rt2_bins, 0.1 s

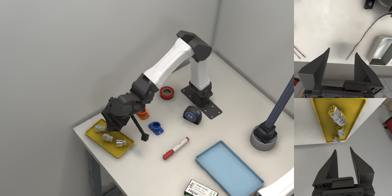R 478 -357 90, 43 -56 -71, 85 52 10, 40. L 398 299 125, 0 4 -100, 9 100 4, 75. Camera 1090 588 1591, -41 -50 -76, -79 61 3

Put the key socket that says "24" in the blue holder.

0 129 129 122 129 127 128 119 128 128 128 128 128 128 0
